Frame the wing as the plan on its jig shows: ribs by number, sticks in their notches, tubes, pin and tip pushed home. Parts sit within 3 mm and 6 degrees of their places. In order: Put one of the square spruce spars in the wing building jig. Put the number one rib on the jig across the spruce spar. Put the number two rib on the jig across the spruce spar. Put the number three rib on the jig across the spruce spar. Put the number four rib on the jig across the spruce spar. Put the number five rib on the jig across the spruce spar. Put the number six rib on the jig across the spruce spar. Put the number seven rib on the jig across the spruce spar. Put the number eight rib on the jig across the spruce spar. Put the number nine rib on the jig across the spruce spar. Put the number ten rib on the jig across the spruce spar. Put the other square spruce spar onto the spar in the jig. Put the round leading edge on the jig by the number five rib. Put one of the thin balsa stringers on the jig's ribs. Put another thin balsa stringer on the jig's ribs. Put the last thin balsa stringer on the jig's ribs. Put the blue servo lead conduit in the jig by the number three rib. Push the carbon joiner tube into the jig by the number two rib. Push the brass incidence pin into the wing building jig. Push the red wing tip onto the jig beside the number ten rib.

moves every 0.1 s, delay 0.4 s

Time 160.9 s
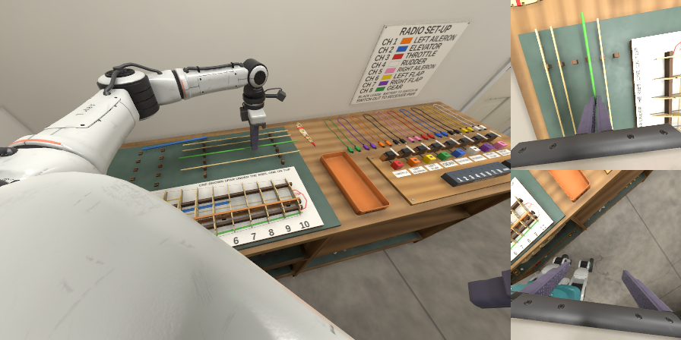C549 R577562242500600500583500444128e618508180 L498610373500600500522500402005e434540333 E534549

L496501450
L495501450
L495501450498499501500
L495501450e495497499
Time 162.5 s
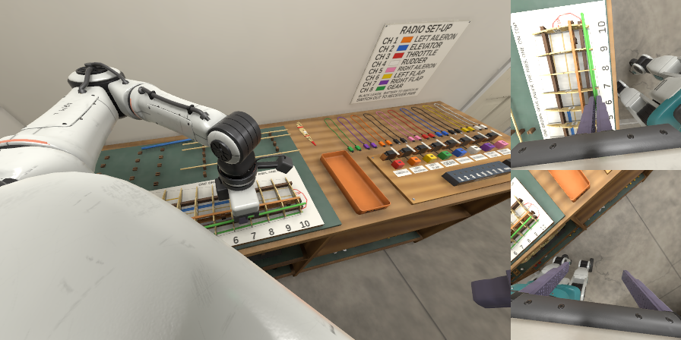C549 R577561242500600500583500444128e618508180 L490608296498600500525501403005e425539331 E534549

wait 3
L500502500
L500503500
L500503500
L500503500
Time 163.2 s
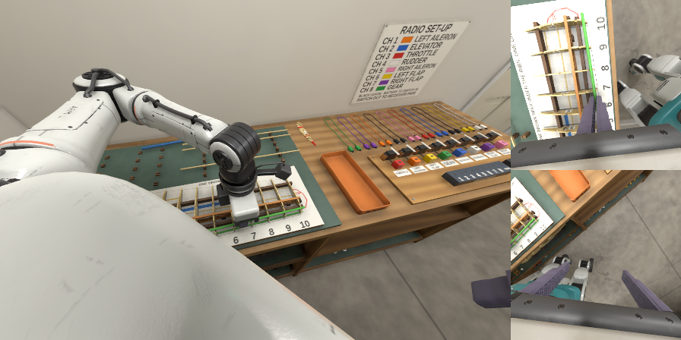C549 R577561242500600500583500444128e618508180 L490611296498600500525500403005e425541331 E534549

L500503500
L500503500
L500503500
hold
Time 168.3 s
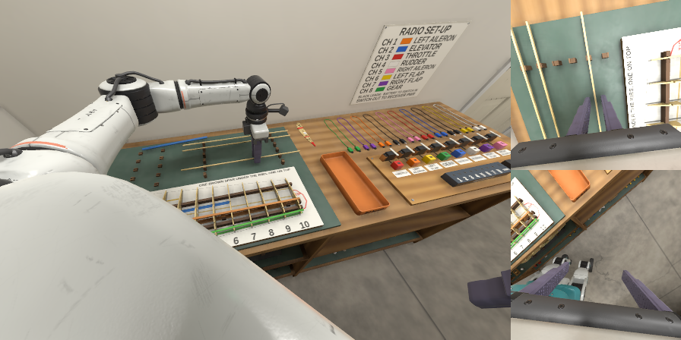C549 R577562242500600500583500444128e618508180 L500620366499600500522500402026e433544333 E534549

hold
hold
L500486500e500492501
L500472498e498487501
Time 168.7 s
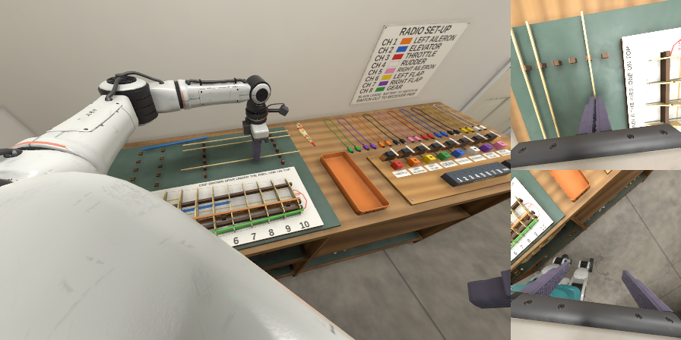C549 R577562242500600500583500444128e618508180 L500620366499600500522500402003e433544333 E534549

L498466486e490485499
L495469472
L493481459
L491494450
L491500446499499501500
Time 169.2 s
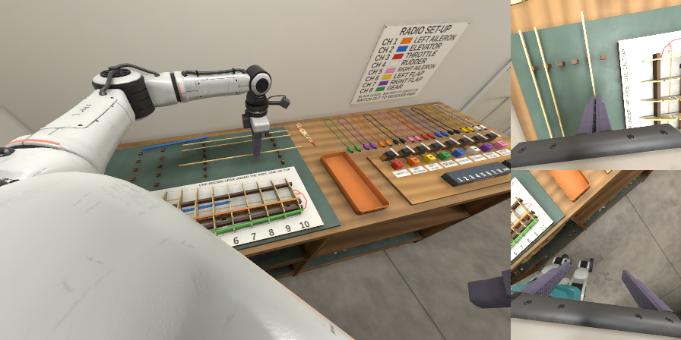C549 R577562242500600500583500444128e618508180 L500612365499600500522500402003e433541333 E534549

L491501446498499501500
L491500446e491497497
L491500446
L491500445499499501500
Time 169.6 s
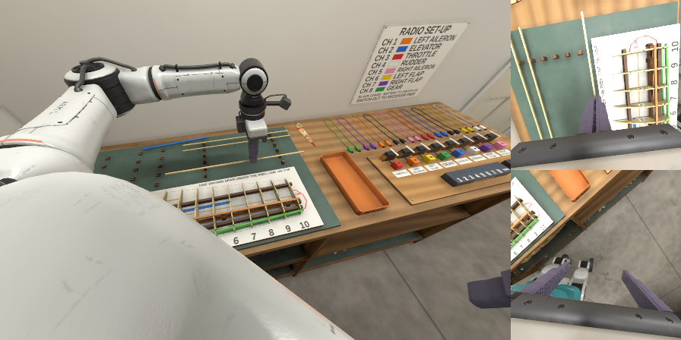C549 R577562242500600500583500444128e618508180 L497605346499600501522501403003e424538331 E534549

L492500446
L493502450
L493505456
L496512472
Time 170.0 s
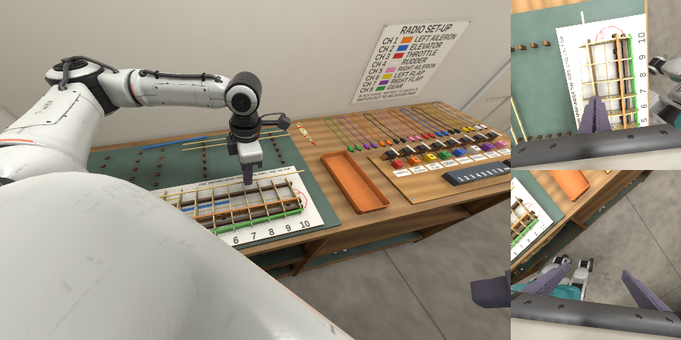C549 R577561242500600500583500444128e618508180 L493604322499600500523501403003e419536329 E534549

L499517488
L500514496
L500507499
hold
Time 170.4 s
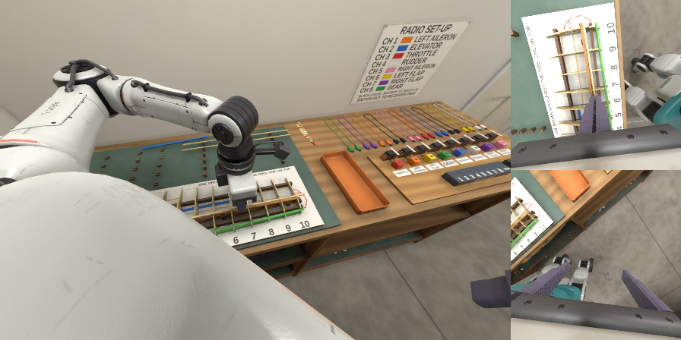C549 R577561242500600500583500444128e618508180 L489605302498600500524501403003e420538330 E534549

hold
hold
hold
hold
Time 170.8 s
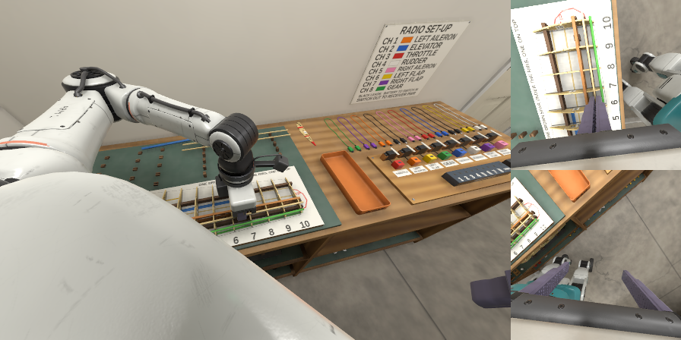C549 R577561242500600500583500444128e618508180 L489610300498600499524500403003e422540330 E534549

L500500500500499501500
L500500500500498501500
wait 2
L500500500500501499500
hold
L500500500500501500500
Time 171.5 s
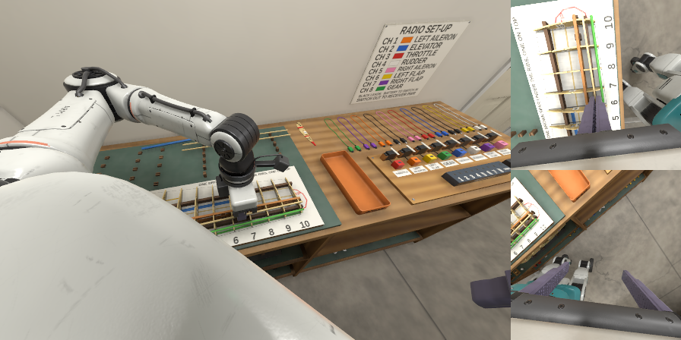C549 R577561242500600500583500444128e618508180 L489610300497600499525500403003e422540330 E534549

hold
hold
hold
hold
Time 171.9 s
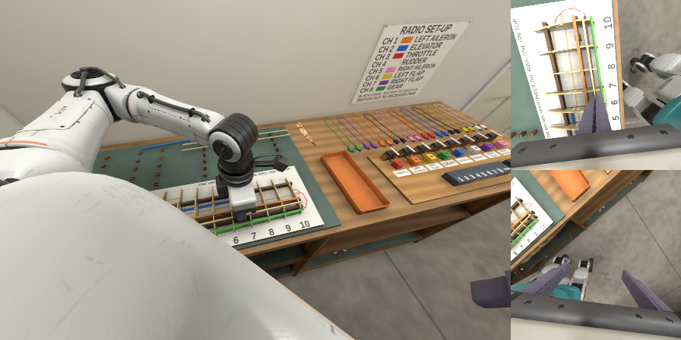C549 R577561242500600500583500444128e618508180 L489610300498600499524500403003e421540330 E534549

L500501500
L500503500
L500503500
L500503500
L500503500
L500502500
L500502500
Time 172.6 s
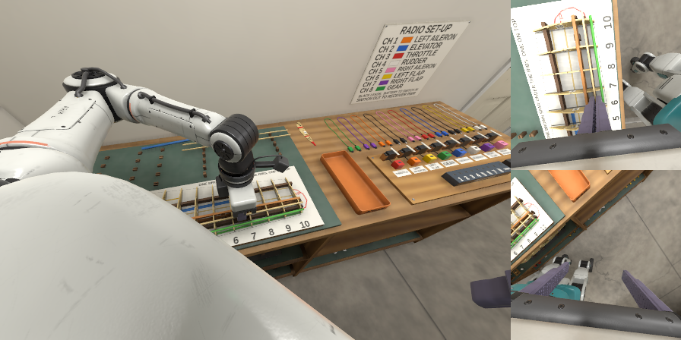C549 R577561242500600500583500444128e618508180 L489611300498600499524500403003e422541330 E534549

L500502500
hold
hold
L499500500500500500510
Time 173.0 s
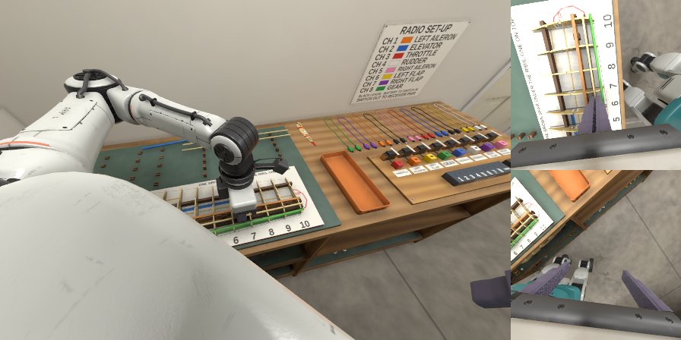C549 R577561242500600500583500444128e618508180 L489612300498600499524500403003e422541330 E534549

L499500500500500500507
L500500500
hold
L500498500
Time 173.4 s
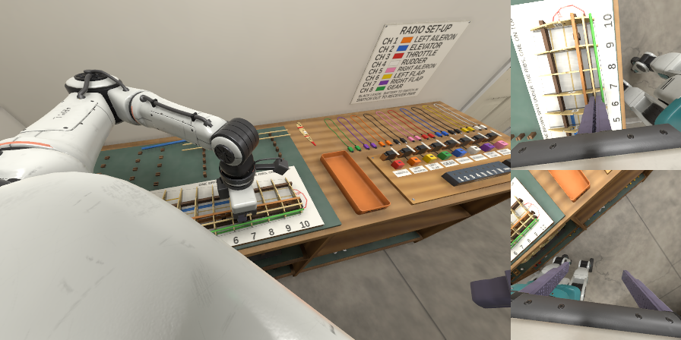C549 R577561242500600500583500444128e618508180 L489612300498600499524500403003e422541330 E534549

L500488500
L500478504500500500516
L501479520e492485498
L502487537501500500500e490490496
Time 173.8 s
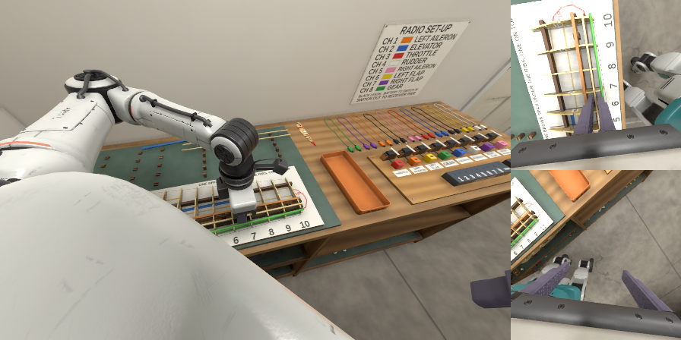C549 R577561242500600500583500444128e618508180 L489612300498600499524500403010e422541330 E534549

L503496546e491496497
L502502550501500500500
L503503551502501500500
L503504551
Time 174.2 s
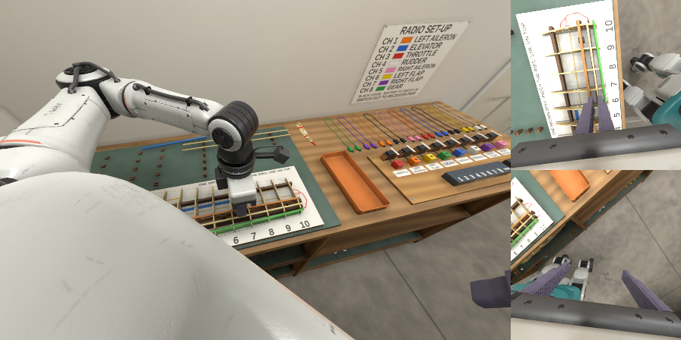C549 R577561242500600500583500444128e618508180 L489605304498600500524500403015e420538330 E534549

L503505551503500500500
L503505551
L503504551502501500500
L503504551503501500500
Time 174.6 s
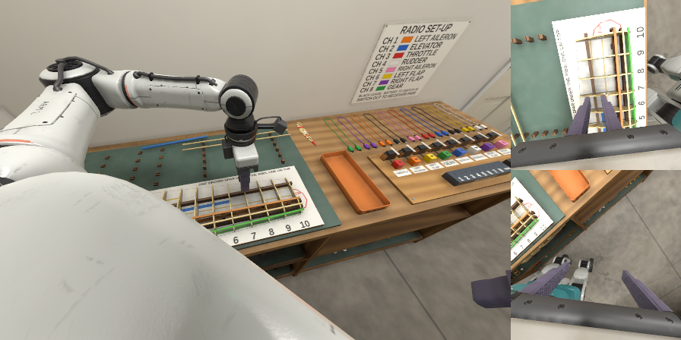C549 R577561242500600500583500444128e618508180 L490605325498600501523501403026e417537329 E534549

L503504550e515498505
L503504551
L503504551503500500500
L504505550
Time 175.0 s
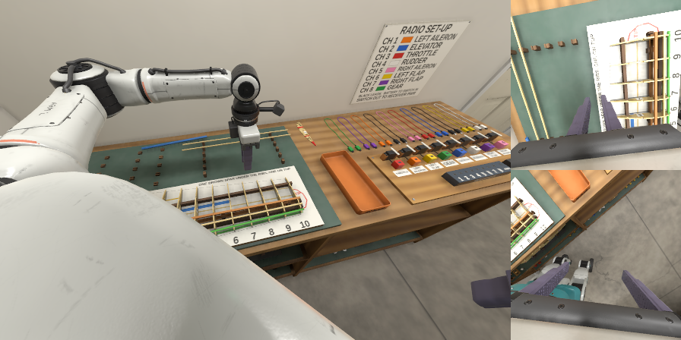C549 R577561242500600500583500444128e618508180 L492607348497600503523503403026e420538330 E534549

L504504546503501499500
L503503540
L502502531502500500500
L503502522
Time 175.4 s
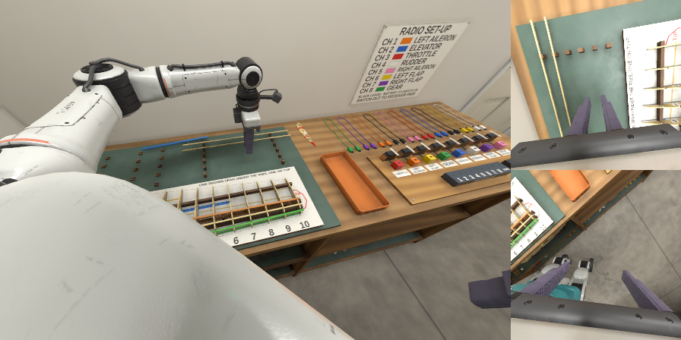C549 R577562242500600500583500444128e618508180 L492609370497600505523505403026e428539332 E534549

L502501513502500500500
L501500506
L501500502
hold
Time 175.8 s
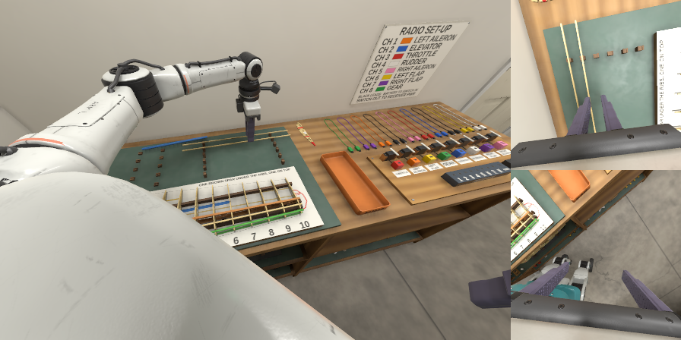C549 R577562242500600500583500444128e618508180 L493611388498600506522507403026e439540334 E534549

hold
hold
hold
L500510501
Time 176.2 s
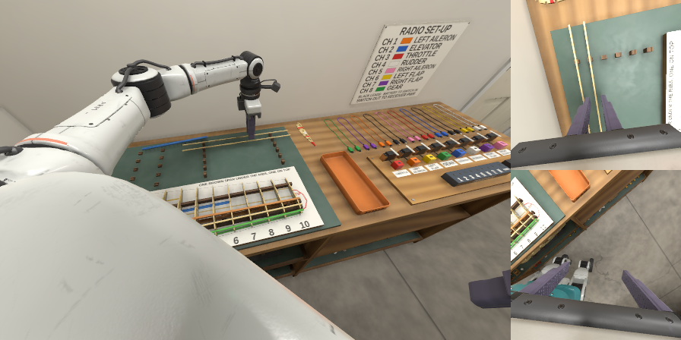C549 R577562242500600500583500444128e618508180 L494611392498600508522508403026e442540334 E534549

L500519502
L500520501
L499515501e502504500
L500509501e502501500
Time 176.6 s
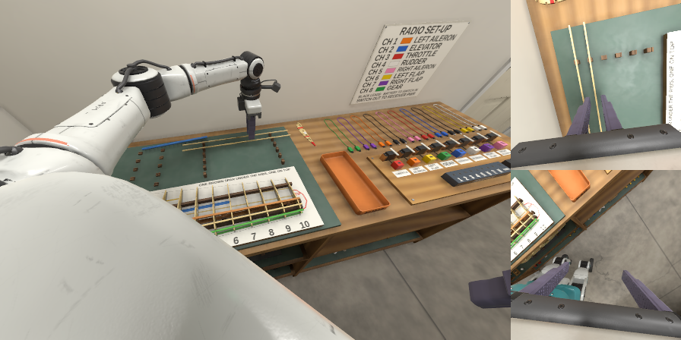C549 R577562242500600500583500444128e618508180 L494611392498600508522509403026e442540334 E534549

L500504500e500499500
hold
hold
hold
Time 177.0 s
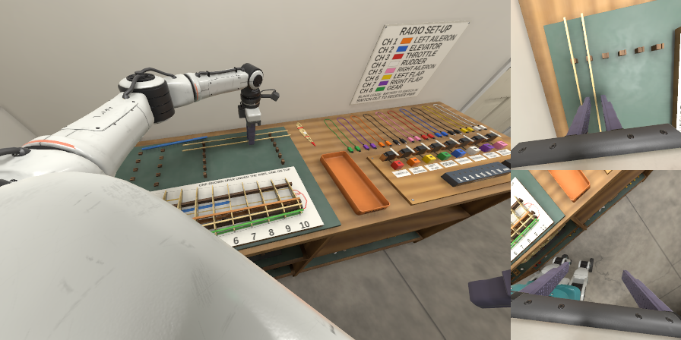C549 R577562242500600500583500444128e618508180 L494619392498600508522508403026e443543334 E534549

L500500500500500500474
hold
hold
hold
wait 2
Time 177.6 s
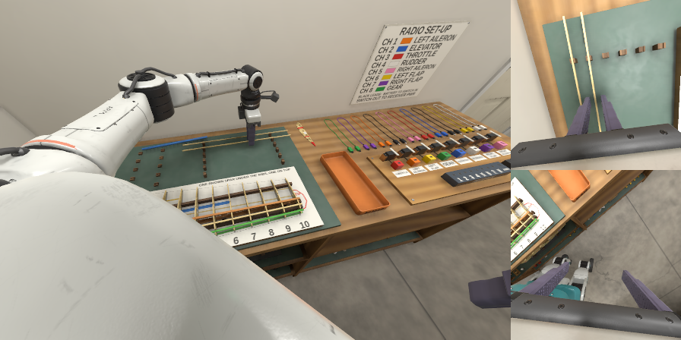C549 R577562242500600500583500444128e618508180 L494620392498600508522509403026e443543334 E534549

hold
hold
L500486500
L500472498
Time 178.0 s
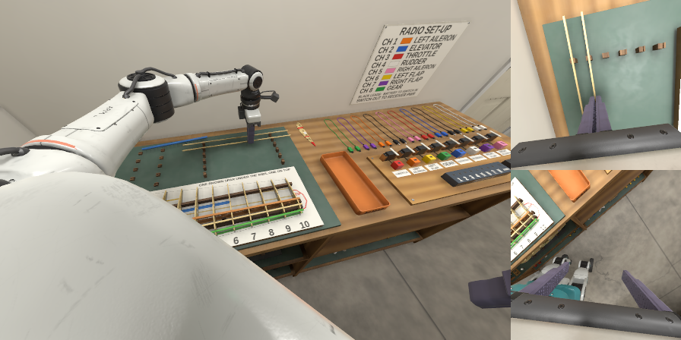C549 R577562242500600500583500444128e618508180 L494620392498600508522509403003e443543334 E534549

L499466486
L497470471499500500500
L495481458498500500500
L495494450497501500500
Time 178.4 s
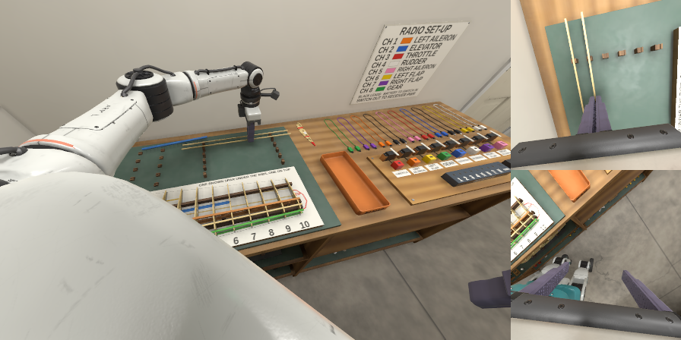C549 R577562242500600500583500444128e618508180 L494616392498600508522509403003e442542334 E534549

L495500446497501500500
L494501444497500501500e476497494
L494501444497500501500
L494500445496500500500
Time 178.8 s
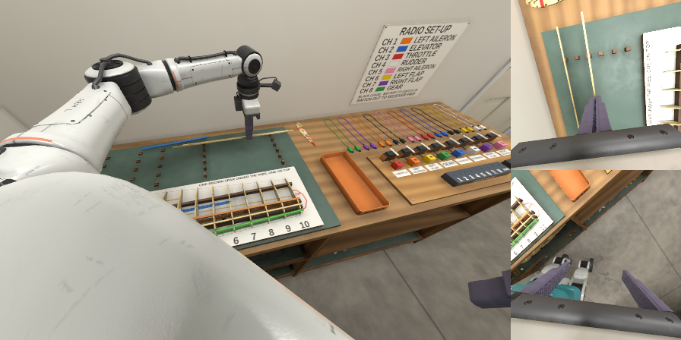C549 R577562242500600500583500444128e618508180 L493605378498600508522508403003e432537333 E534549

L494500445
L495501444497501500500
L495501444497501500500
L495501445496500500500
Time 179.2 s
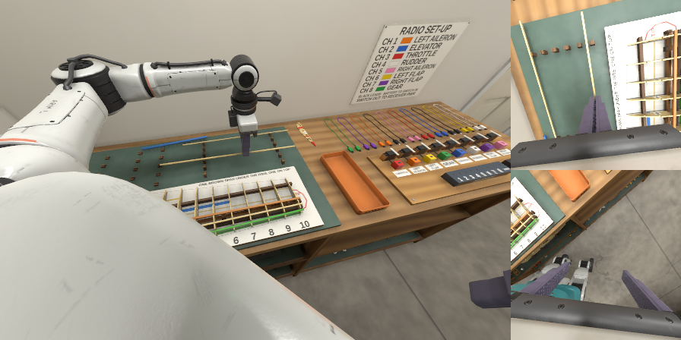C549 R577561242500600500583500444128e618508180 L490605354498600505521506402003e421536330 E534549

L495502449e498498499
L496505456497501501500
L497512471
L499518487
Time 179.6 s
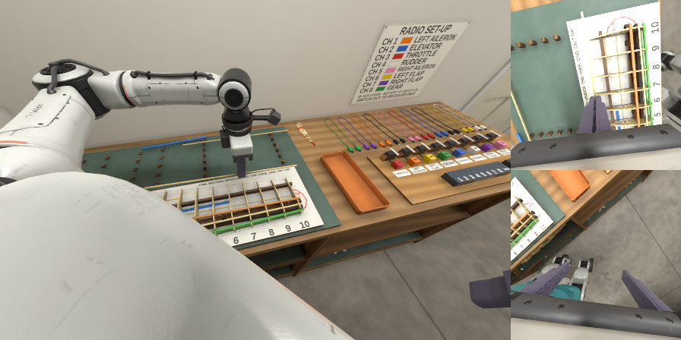C549 R577561242500600500583500444128e618508180 L488604330498600502520503402003e414537327 E534549

L500514496
L500507500
L500502500
hold
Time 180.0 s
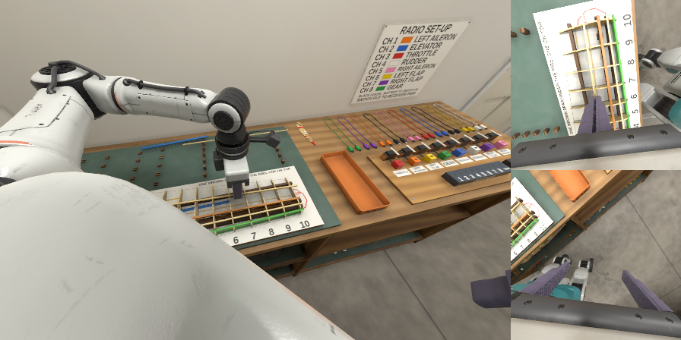C549 R577561242500600500583500444128e618508180 L486608314497600500519500402003e414537327 E534549

hold
hold
hold
L500500500500499500500
L500500500500498500500
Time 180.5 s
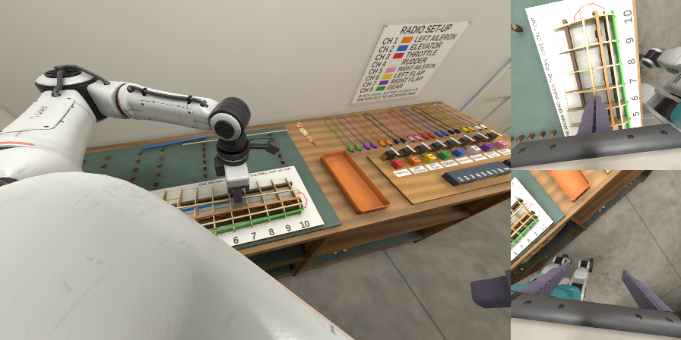C549 R577561242500600500583500444128e618508180 L486610314497600499519500402003e414539327 E534549

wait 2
L500500500500501500500
hold
L500500500500501500500
hold
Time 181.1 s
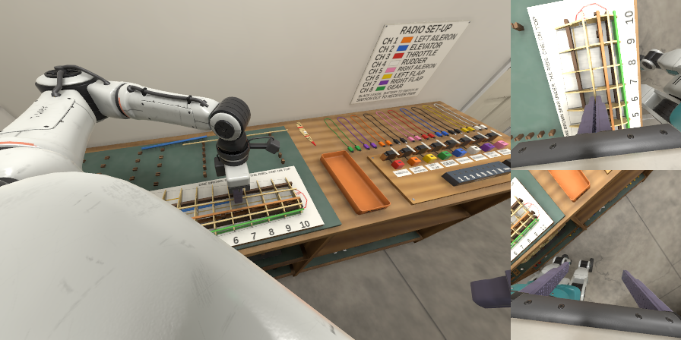C549 R577561242500600500583500444128e618508180 L486610314497600499521500402003e414539327 E534549

hold
hold
hold
L500501500
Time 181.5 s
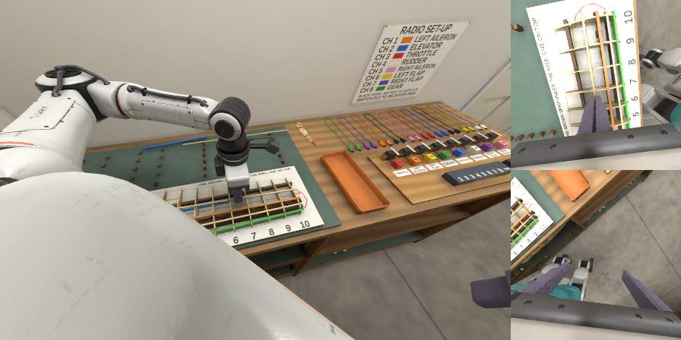C549 R577561242500600500583500444128e618508180 L486610314497600499520500402003e414539327 E534549

L500503500
L500503500
L500503500
L500503500
L500502500
L500502500
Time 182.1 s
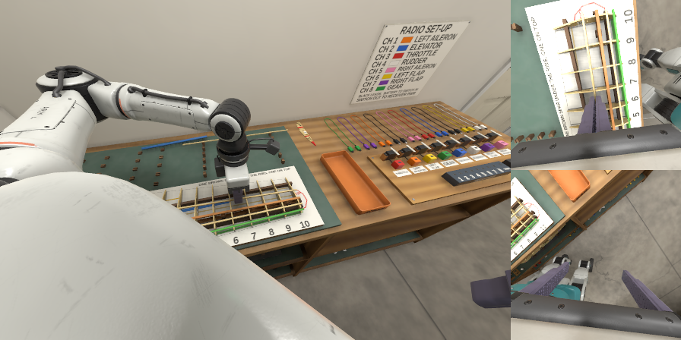C549 R577561242500600500583500444128e618508180 L486611314497600499520500402003e414539327 E534549

L500502500
hold
hold
hold
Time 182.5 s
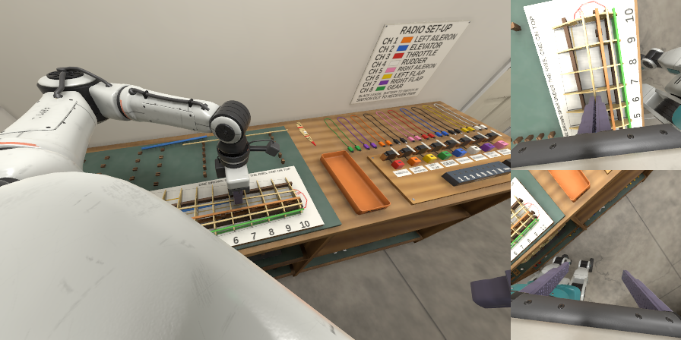C549 R577561242500600500583500444128e618508180 L486612314497600499520500402003e414540327 E534549

hold
L500500500500500500510
L500500500500500500509
hold
hold
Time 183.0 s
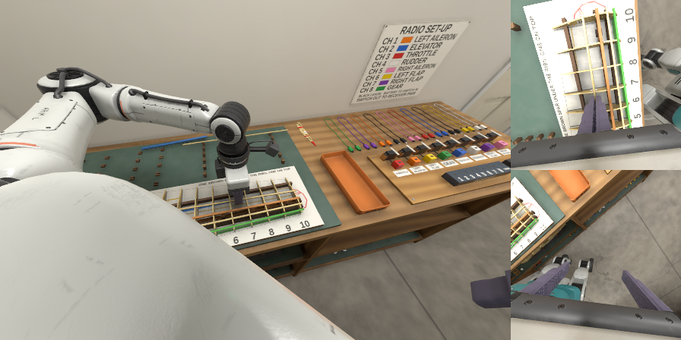C549 R577561242500600500583500444128e618508180 L486613314498600499520500402003e414540327 E534549

hold
hold
L500498500
L500487500
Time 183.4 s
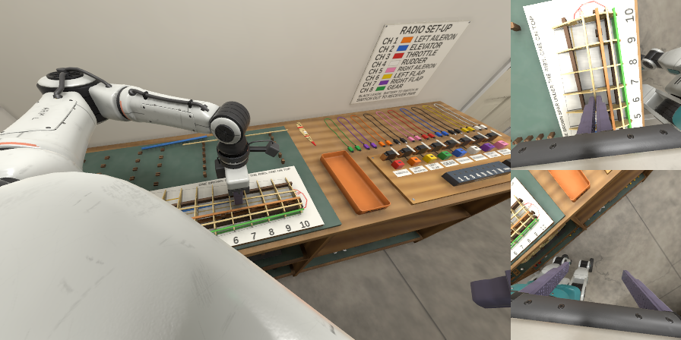C549 R577561242500600500583500444128e618508180 L486613314498600499520500402013e414540327 E534549

L500476504500500500514
L501479522501500500500
L503488540502500501500
L504496550503499501500
L504502553504499500500e505497502
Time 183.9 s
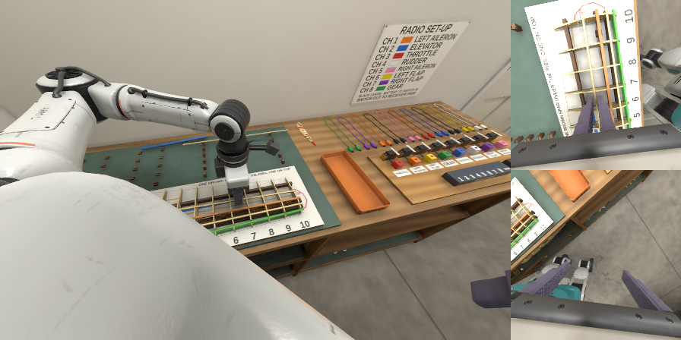C549 R577561242500600500583500444128e618508180 L486610314498600499520500402012e414539327 E534549

L503505553504500500500
L503505554504500500500
L504506554504500500500
L505505555504500500500
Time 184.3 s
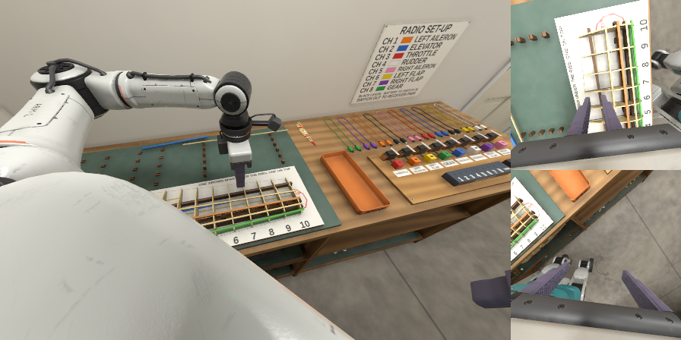C549 R577561242500600500583500444128e618508180 L487604329497600502520502402026e414537327 E534549

L504505554504499500500
L504505554505499500500
L504505554505500500500e523498507
L504505554504500500500
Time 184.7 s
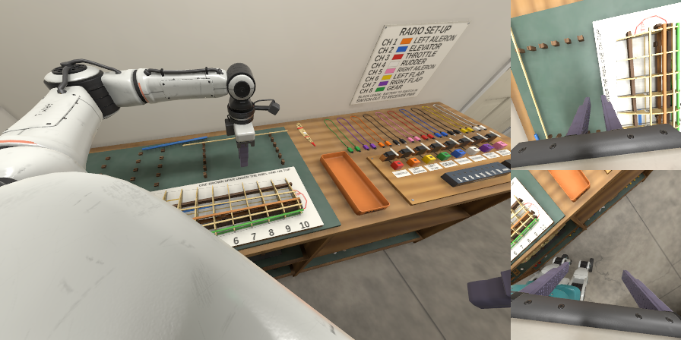C549 R577562242500600500583500444128e618508180 L489607352497600506521507402026e418538329 E534549

L504504551504500500500
L504504545504500501500
L503503536504500501500
L502502525503500500500
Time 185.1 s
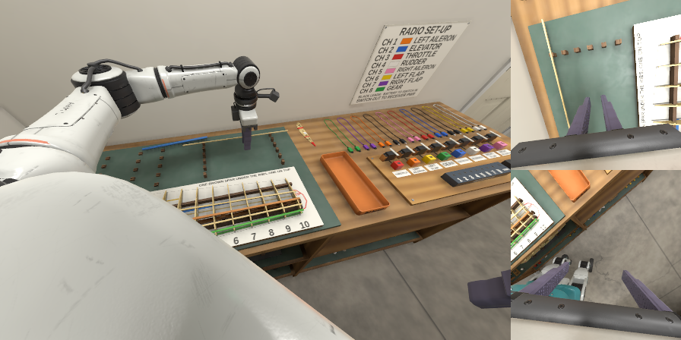C549 R577562242500600500583500444128e618508180 L490609376496599511521511403026e428538332 E534549

L501501515
L501501507502500500500
hold
hold
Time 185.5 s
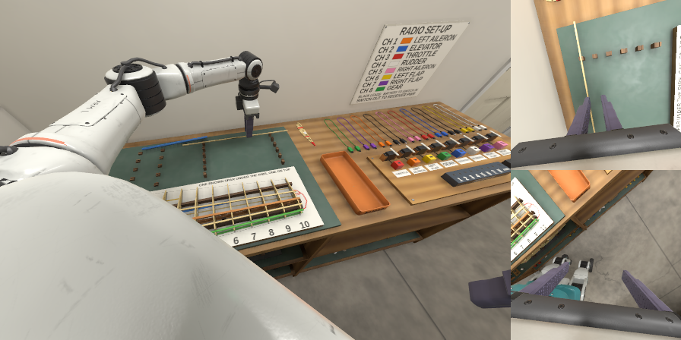C549 R577562242500600500583500444128e618508180 L492610395496599515521515404026e440539334 E534549

hold
hold
hold
L499509502
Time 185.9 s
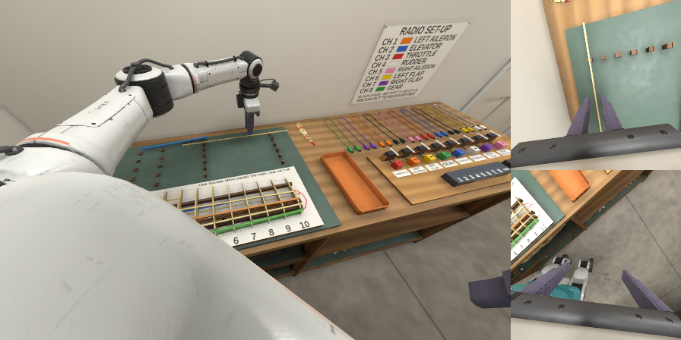C549 R577562242500600500583500444128e618508180 L492611400496599517521517404026e443540334 E534549

L499518504
L500520504
L500516503
L499509502
L500504501
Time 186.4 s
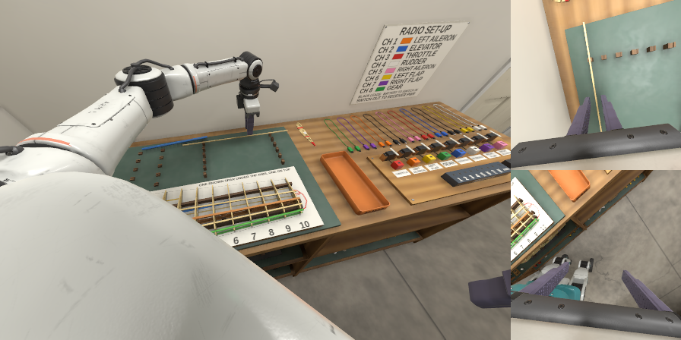C549 R577562242500600500583500444128e618508180 L492612400496598517522517404026e443540334 E534549

hold
hold
L500500500500500500474
hold
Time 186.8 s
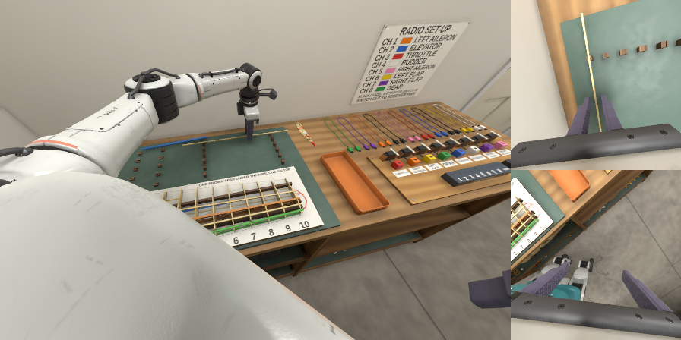C549 R577562242500600500583500444128e618508180 L492619401496598517522517404026e445544334 E534549

hold
hold
hold
hold
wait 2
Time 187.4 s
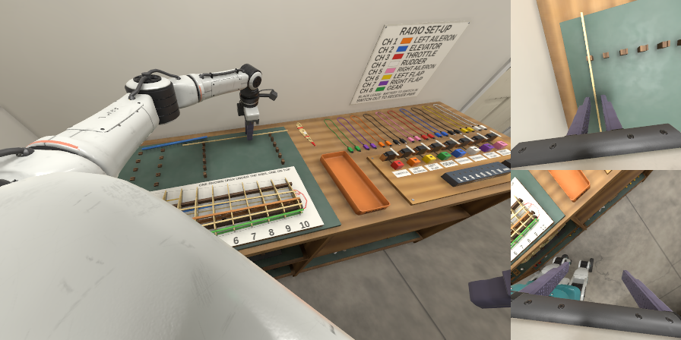C549 R577562242500600500583500444128e618508180 L492619401496598517522517404026e446544334 E534549

L500486500
L500472497
L498466485499500500500e482481500
L497470470498500500500
L495482457496501500500
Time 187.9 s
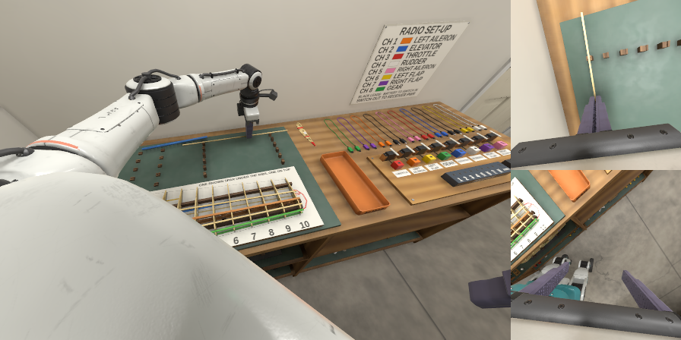C549 R577562242500600500583500444128e618508180 L492619401496598517522517404003e446544334 E534549

L494495448495501499500
L494500445495501499500
L495501444495501500500
L495501444495501500500
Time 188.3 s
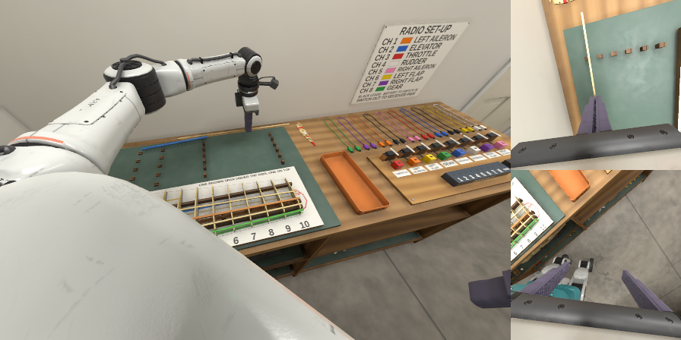C549 R577562242500600500583500444128e618508180 L491606395496599516522517404003e438537334 E534549

L495502444495501500500e479498493
L494502443495501500500
L495501444495501499500
L495501444495501499500
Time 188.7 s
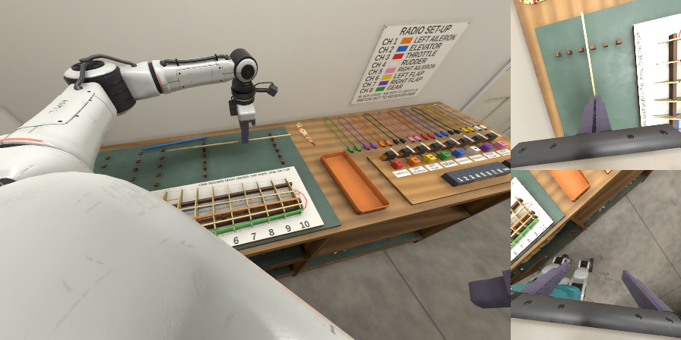C549 R577562242500600500583500444128e618508180 L489605371497599511520512403003e423537331 E534549

L495501445495501500500
L495504450496501500500
L496509458496501500500
L498515474
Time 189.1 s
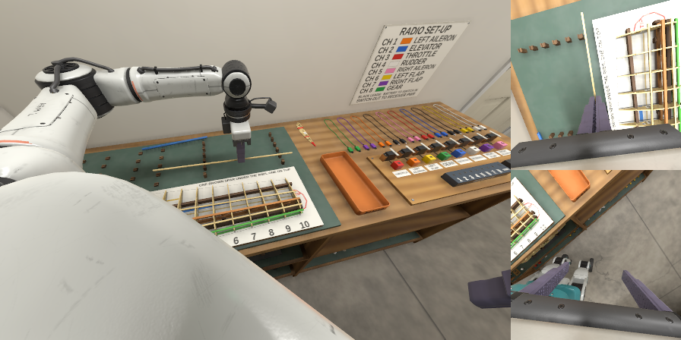C549 R577562242500600500583500444128e618508180 L486605347498600506518506402003e414537327 E534549

L499519489
L500515496
L501507500
hold
